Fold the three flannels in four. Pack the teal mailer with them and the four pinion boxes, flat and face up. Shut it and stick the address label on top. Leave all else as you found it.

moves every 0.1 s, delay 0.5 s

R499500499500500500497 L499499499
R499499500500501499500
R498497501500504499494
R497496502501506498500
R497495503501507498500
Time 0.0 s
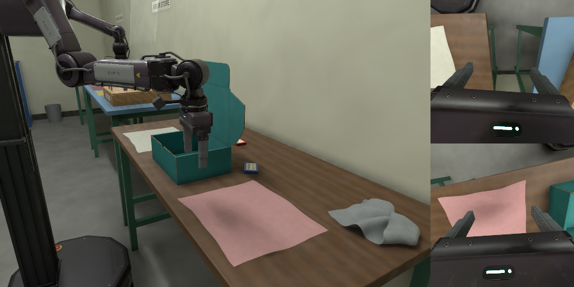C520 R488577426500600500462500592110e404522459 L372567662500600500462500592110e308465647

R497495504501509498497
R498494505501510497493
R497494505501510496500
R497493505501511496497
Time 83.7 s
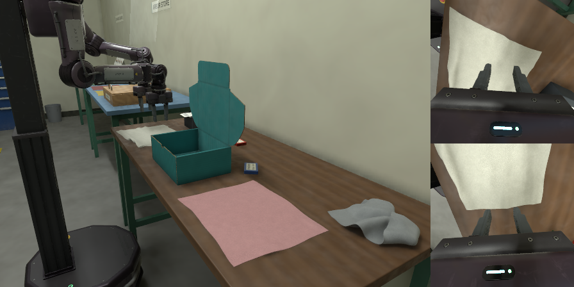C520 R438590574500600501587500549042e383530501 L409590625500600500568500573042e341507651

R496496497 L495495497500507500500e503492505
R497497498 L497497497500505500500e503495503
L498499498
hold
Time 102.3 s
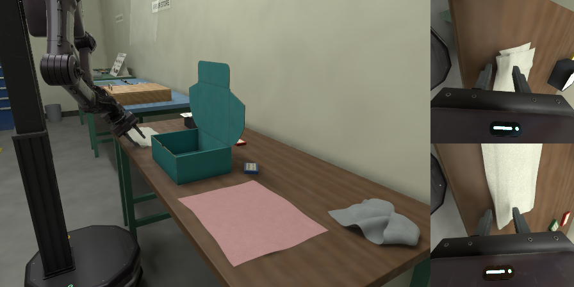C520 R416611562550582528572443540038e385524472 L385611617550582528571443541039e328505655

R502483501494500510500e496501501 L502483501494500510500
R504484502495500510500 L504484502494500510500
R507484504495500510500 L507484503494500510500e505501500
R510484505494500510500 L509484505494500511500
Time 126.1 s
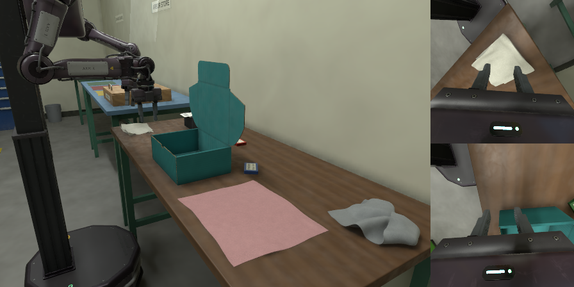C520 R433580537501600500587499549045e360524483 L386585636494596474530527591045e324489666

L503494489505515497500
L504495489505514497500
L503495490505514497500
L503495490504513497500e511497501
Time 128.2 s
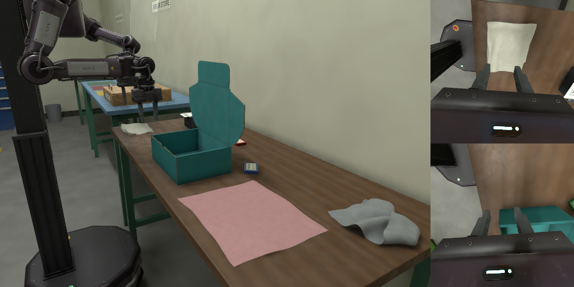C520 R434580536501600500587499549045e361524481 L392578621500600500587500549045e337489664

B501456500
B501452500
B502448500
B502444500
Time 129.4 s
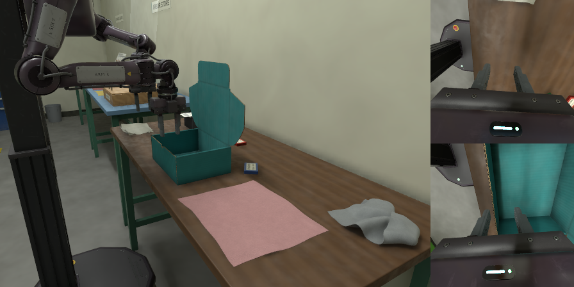C520 R464580487500600500587500549045e391524432 L422578572500600500587500549045e366489615

B502432500
B503433500
B503435499
B502436499
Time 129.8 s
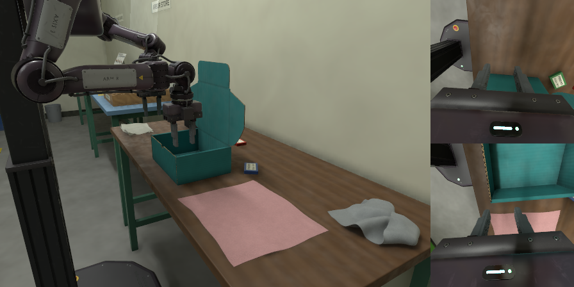C520 R479580462501600500587499549045e406524407 L436578547500600500587500549045e381489590

B501438500
B502440500
B502443500
B502446500
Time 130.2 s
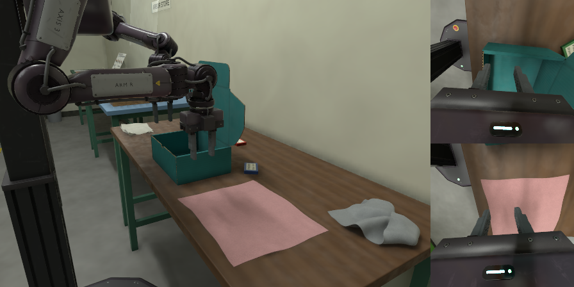C520 R494580435500600500587499549045e421524381 L452578520500600500587500549045e397489564

B502450500
B502454500
B501458500
B501462500
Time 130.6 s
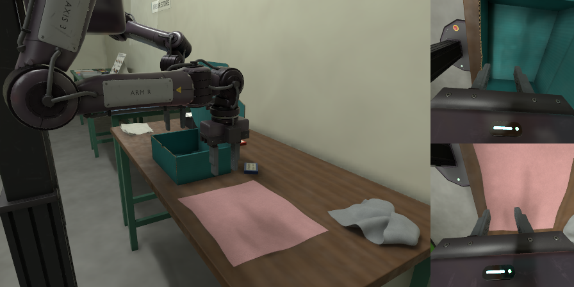C520 R509580411500600500587499549045e436524357 L467578496500600500587500549045e411489540

B501466500
B501471500
B501476500
B501482500
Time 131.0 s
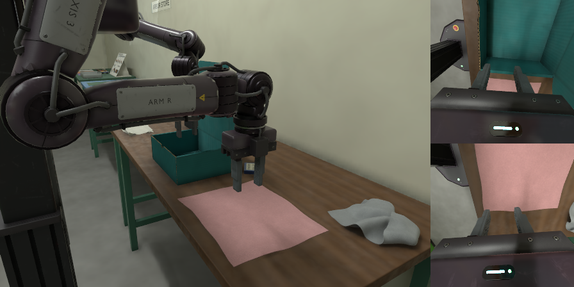C520 R521581392500600500587500549045e447524338 L479578477499600500587500549045e423489521

B500487500
B500492500
hold
hold
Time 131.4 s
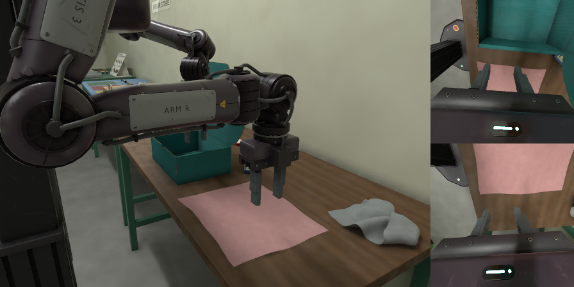C520 R528581378500600500587499549045e455524324 L486578463500600501587500549045e431489508

hold
hold
hold
hold
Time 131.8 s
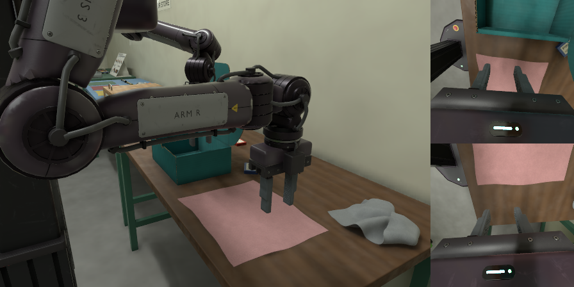C520 R532581373500600500587500549045e458524319 L490578458499600500587500549045e434489502

R501505503 L503506497
R502512509 L507513495
R504517514 L511518494
R505521517 L514522493
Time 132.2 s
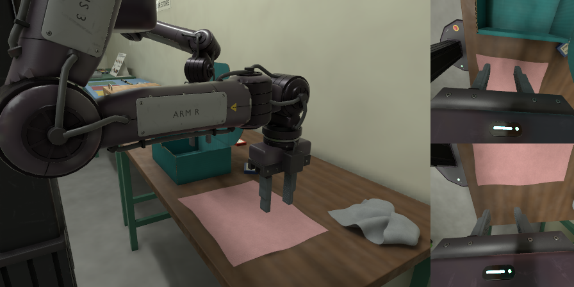C520 R531580374501600500587500549045e458524319 L489578459500600500587500549045e434489502

R506524519 L516526491
R505525520 L517528490
R505526520 L516529490
R505526520 L515528491
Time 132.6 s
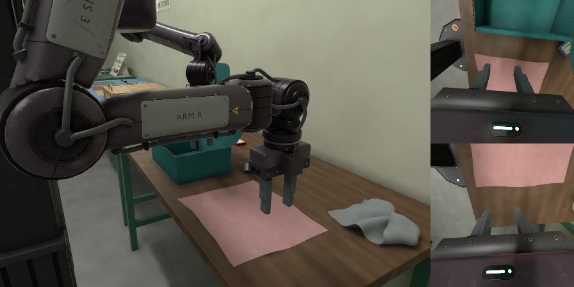C520 R532583375500600500587500549045e460525320 L491581458500600500587500549045e436491501

R505524518 L514527492
R504522516 L512525493500500499500
R502519511 L508521495
R501516506 L505516497
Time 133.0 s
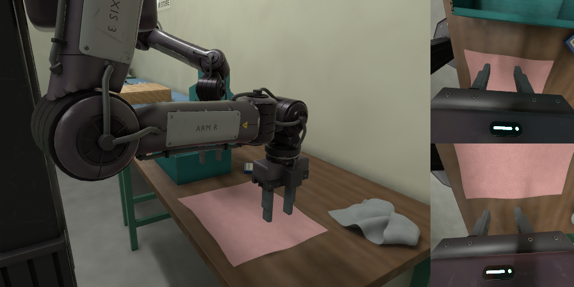C520 R535594384500600500587500549045e467527325 L498592454499600500587501549045e443497496

R500513502 L502512498
R500510500 L500510499
R499508500 L499509499
R499507500 L499508499
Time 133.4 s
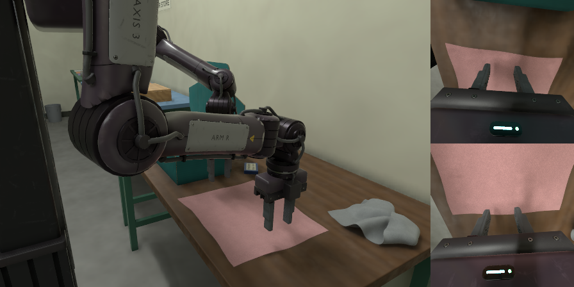C520 R538605392500600500587500549045e473529332 L505605451499600500587500549045e449503489

R499507499 L500506499
R500506499 L500505499
R500505499 L500504500
R499504499 L499503500
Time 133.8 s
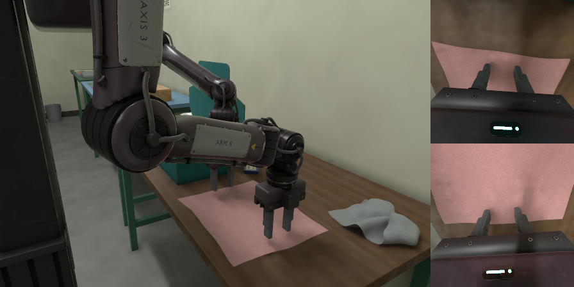C520 R538611394500600500587500549045e475529335 L506611450500600500587500549045e451505486

L499502499
R499502499500500500497 L499501499500500500497
hold
R499502499500500500492 L499501499500500500493
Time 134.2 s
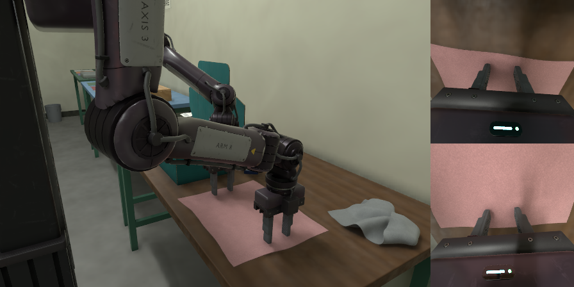C520 R538615394500600500587499549045e475530336 L506615450500600500587500549045e451506485

hold
hold
hold
R499502499500500500495 L499501499500500500494
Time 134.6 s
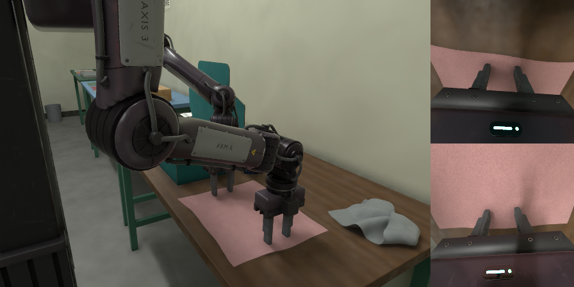C520 R538615394500600500587500549045e475529336 L506615450500600500587500549045e451507484

hold
hold
hold
R499502499500500500494 L500501500500500500495
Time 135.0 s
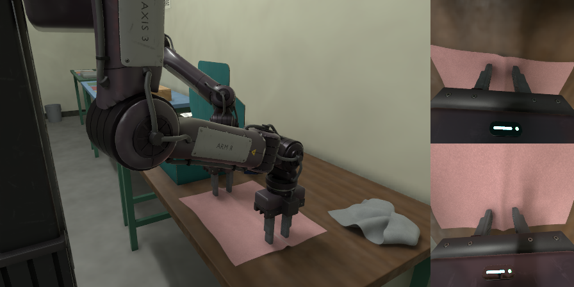C520 R538615394500600500587500549038e475530336 L506615450500600500587500549038e451507484

hold
hold
R499502499500500500494 L499501500500500500494
hold
hold
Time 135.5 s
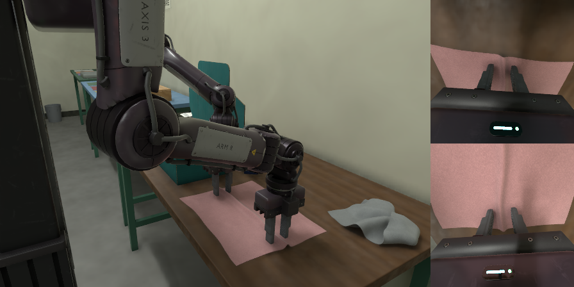C520 R538615394500600500587500549033e475530337 L506615450500600500587500549032e451507484

hold
R499502499500500500494 L499501499500500500494
hold
R499502499500500500494 L499501499500500500495
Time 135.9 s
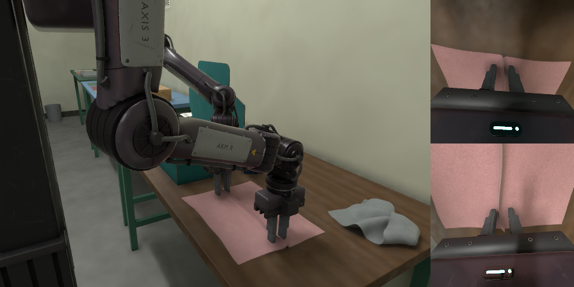C520 R538615394500600500587500549022e475530337 L506615450500600500587500549022e452507484

hold
R499502498500500500497 L499501500500500500496
hold
hold
R500502499500500500495 L499501499500500500495
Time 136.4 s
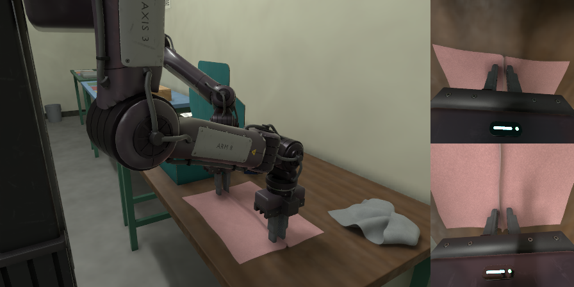C520 R538615394500600500587500549016e475530337 L506615450500600500587500549016e452507484

hold
hold
hold
hold
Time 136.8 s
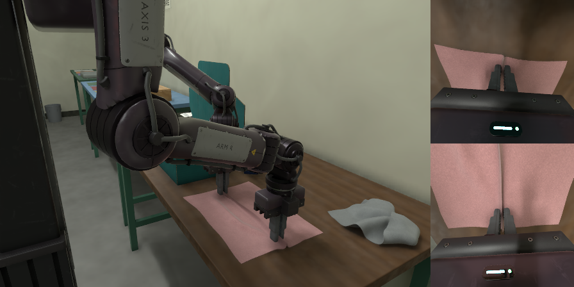C520 R538615394500600500587500549006e475530337 L506615450500600500587500549006e452507484

hold
R500496499 L499496499
R500490498 L499489499
R500483499 L500482500
R499479499 L500479500e501491508
R499477499 L500477500
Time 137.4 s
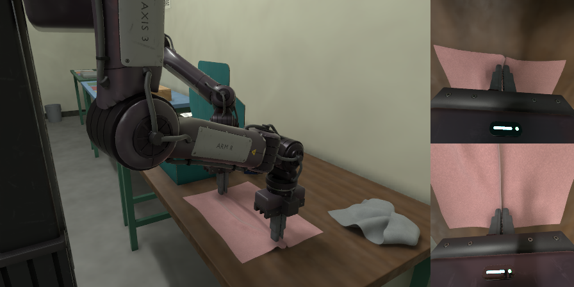C520 R538615394500600500587500549002e475530337 L507615450500600500587500549002e452507484

R500476499 L500476500
R501477499 L501477500
R501479499 L501479500
R501481500500500500500 L502481501
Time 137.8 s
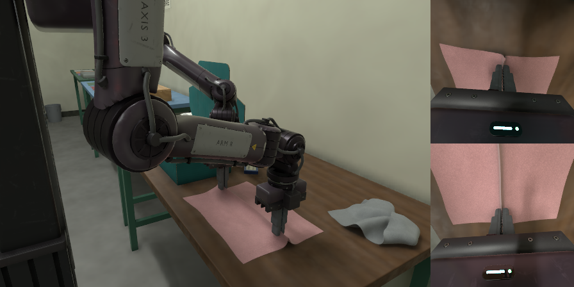C520 R538610394500600500587500549002e474530335 L507610450500600500587500549002e451505486

R502482501501500499500 L503482501501500499500
R505482503502500497500 L504482502502500497500
R506482503502500496500 L505482503502500496500
R507483503502500496500 L507482504502500496500
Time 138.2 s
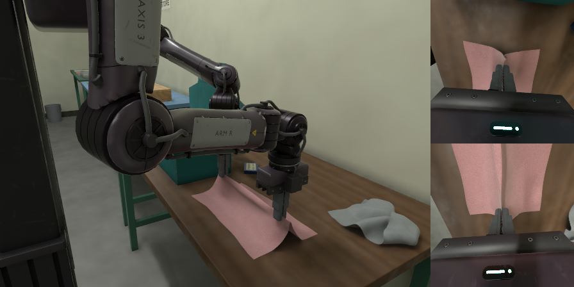C520 R539600394500600500587500549002e474529333 L507600450500600500587500549002e450502489

R508484504502500496500 L508483504503500496500
R508485504502500496500 L507485504503500496500
R507486504502500496500 L507487504502500496500
R506488503502500497500 L506489503502499497500
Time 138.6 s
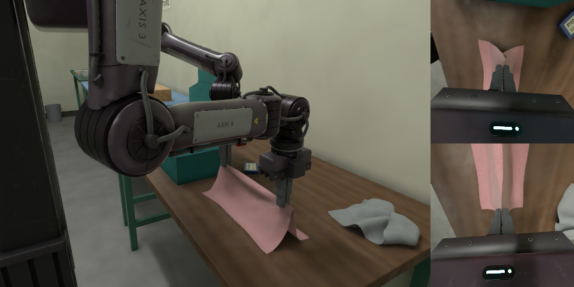C520 R540592395503600502587496549002e474529331 L509592451503600502587496549002e450499492

R504491502502500497500 L504491502502499498500
hold
L500498499
hold
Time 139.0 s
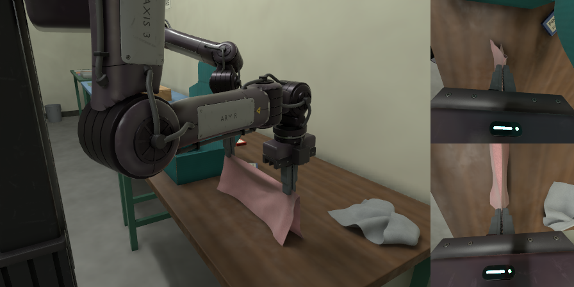C520 R544585397509599505587490549002e476529329 L513585453509599505587489548002e449497494

hold
hold
hold
hold
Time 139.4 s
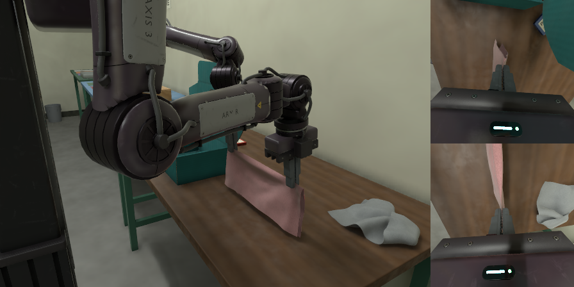C520 R546582398512599507586486548002e477529328 L514582454512599507586486549002e449496495

R500499498
hold
hold
hold
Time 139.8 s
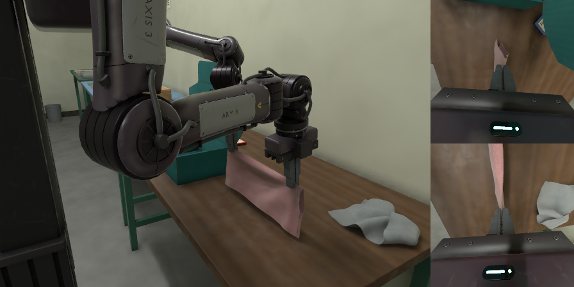C520 R546582398512599507586486548002e477529328 L514582454512599507586486549002e450496494

hold
hold
hold
hold
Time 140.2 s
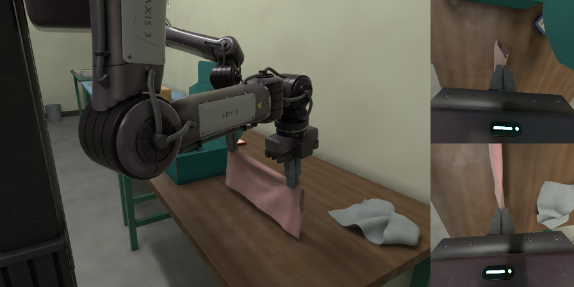C520 R546582398512599507586486548002e477529328 L514582454512599507586486549002e450496494

hold
hold
hold
hold
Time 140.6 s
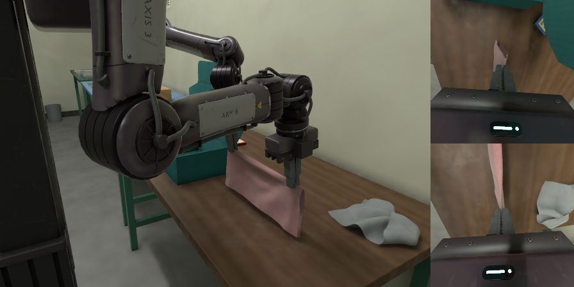C520 R546582398512599507586486548002e477529328 L514582454512599507586486549002e450496494

hold
hold
R497503498501500499500 L496502498501500498500
R494506496501500498500 L494505497502500497500
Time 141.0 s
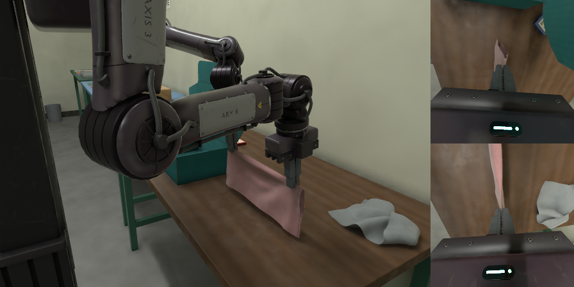C520 R546582398512599507586486548002e477529328 L514582454512599507586486549002e450496494

R491508495502500496500 L492508495502500497500
R491509494503500495500 L490510495502500496500
R490511493503500495500e492496485 L489511494503501495500
R489512494503500495500e494496483 L490511494503500495500
R490513493503500495500e494495482 L490513494503500494500
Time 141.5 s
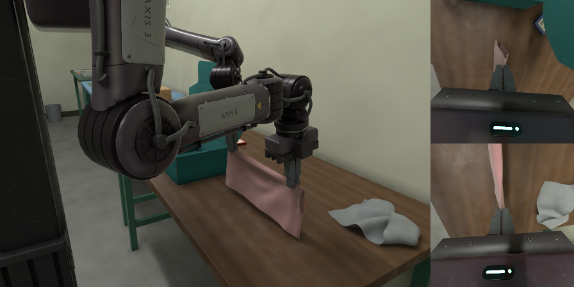C520 R545583398513599508586485548002e476529328 L514582454513599508586485549002e449496495

R489514493504500494500e493494483 L489515493504500493500
R488516493504500493500 L488515492504500492500
R487517492504500492500 L487516492504500492500
R487517491505500491500 L487517491505500491500
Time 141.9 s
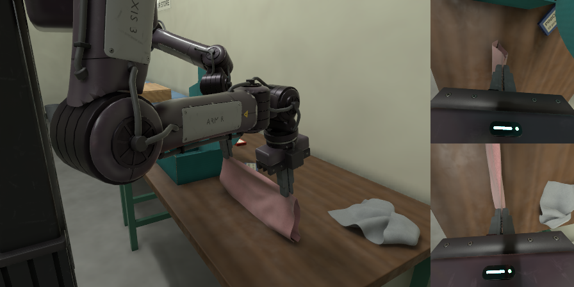C520 R541587396519598511585478548002e472527322 L510587452518598511585479548002e444497495

R487517492505500491500 L487517492505500491500
R487516492505500491500 L487515492505500491500
R487514492505500492500 L487514492505501491500
R487513492505500492500 L487513492505500491500
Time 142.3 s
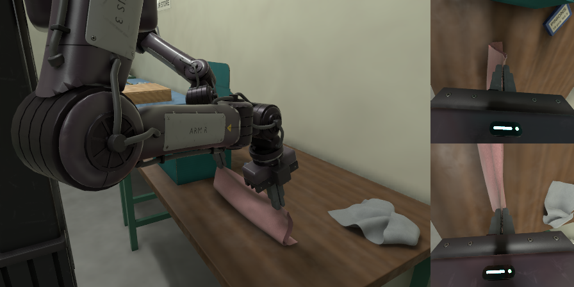C520 R537594393528595516583468546002e469525313 L505593449528595516583468547002e439498496

R486513492505500491500 L487513492505500491500
R486513491506500490500 L486513492506500491500
R486512491506500490500 L486512492506500490500e527516472
R486510492505500491500 L487510492505500491500e505526472
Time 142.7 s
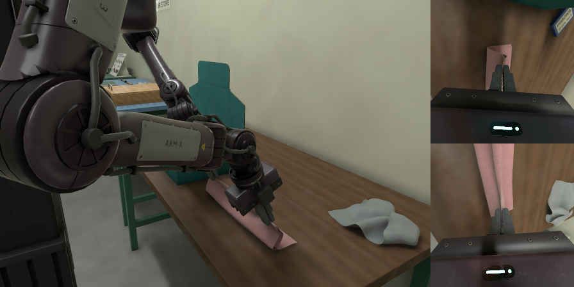C520 R531601390540589522578454544002e466521306 L500601446539589522577455544002e442498496

R487509493504500492500 L488509493505499492500e487530474
R490506495503500494500 L489506495504499493500e485524479
R493504497503500496510 L492503497502500495510e490515485
R496502498502500498506 L496502499501500498506e493508493
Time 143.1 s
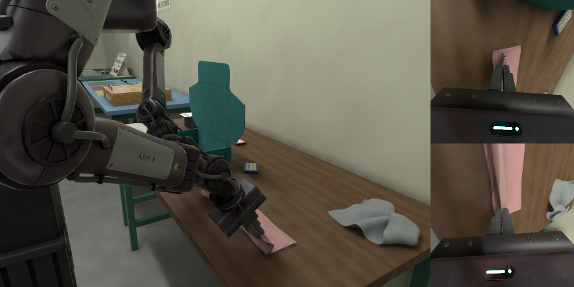C520 R525607387551581529570441539002e462518302 L494607443551581529571441539002e455500489

R499500498500500500511 L499500499501500499511e494505498
R500499499 L499498499e494503499
R499498499500500500518 L499497499500500500514e495501500
R498497499 L499497499e495501501
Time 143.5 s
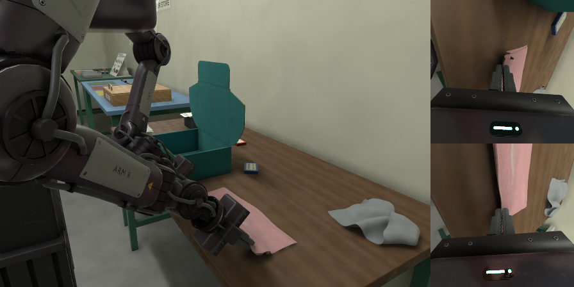C520 R520611384561572534563431535002e459517302 L489611440560572534563431535002e453511478

R498496499500500500517 L498497499500500500506e495502501
R497493498499500501500 L496494498499500501500e495500503
R495490497499500502503 L495490497499500502503e495498506
R493487496498500503500 L494487496498500503500e492497508
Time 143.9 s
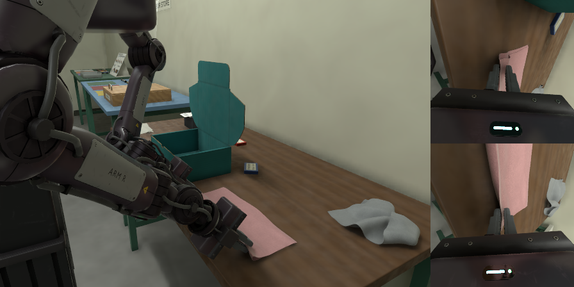C520 R519612383561571535562429535006e459517302 L488612439562571535562429534006e450514476

R492485495498500504504 L492485495498500503504e489496509
R492486496498500503500 L492485496498500503500e490496508
R493489496498500503503 L493488497498500503500e491496508
R498491501498500504500 L497491501498500504500e490494511
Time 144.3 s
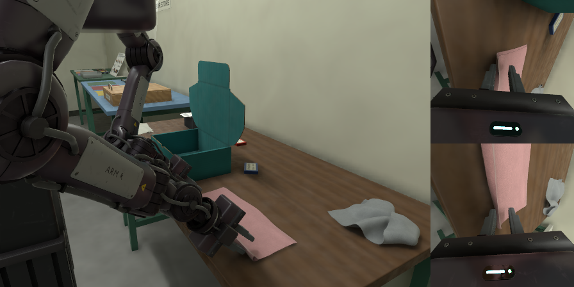C520 R519610383561571534562430535023e458516301 L487610439561572534562430535023e448514477

R502493505497500506500 L500493505497500505504e485489516
R504492508495500507500 L501492508496500506500e477486520
R504490510494500509505 L501490511495500508500e469482522
R505488512494500511500 L501489512495500509500e466479522
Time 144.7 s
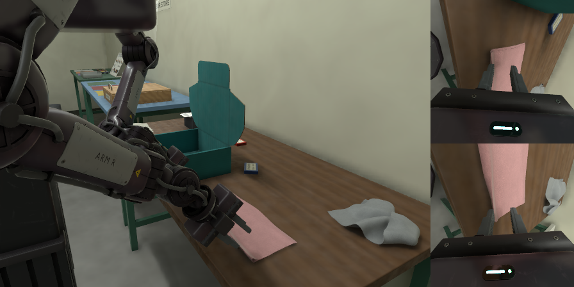C520 R515604381557575532566434537030e457513297 L484604437557576532566434537030e444512481

R505487513494500512503 L501487512494500509504
R505487512493500511500 L501486511494500510500
R505487511493500511503 L501487512494500510500e460489504
R505487512494500511500 L501488512494501509500e463497496
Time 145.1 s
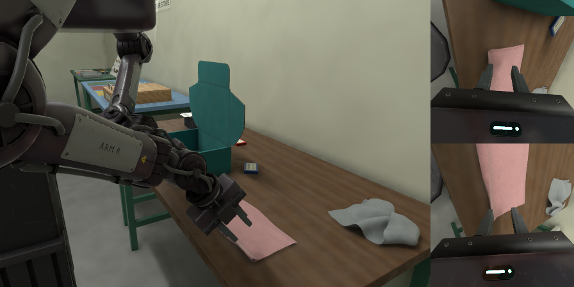C520 R516600383550582528571442540033e457513297 L484600439551581529571441540034e437508488

R505488511494501511500 L500488511494501509500e472503491
R504488510494500511503 L500487512495500509504e483508488
R504488510494500510500 L501488512496500509500
R504490509495500509503 L501489510496500508500
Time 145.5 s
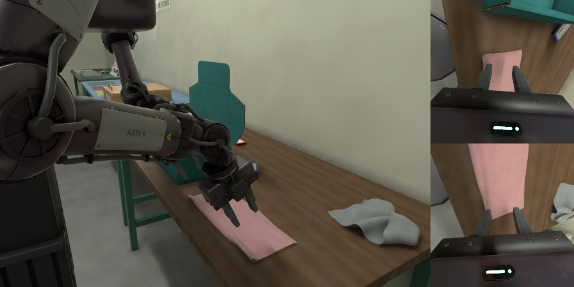C520 R518595388535591520580459545041e459518303 L485595445538590522578456544038e422499496

R504492507496500507500 L501491508496500507500
R502493504497500505500 L500494505497500505500
hold
hold
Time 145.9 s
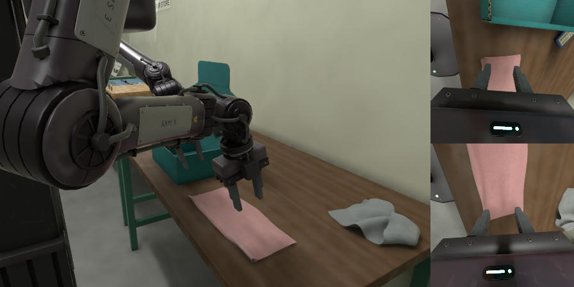C520 R521590394519597511585478548047e466524312 L485589450526596514583471547042e409500493

R499499499500500500500
hold
R500500499
hold
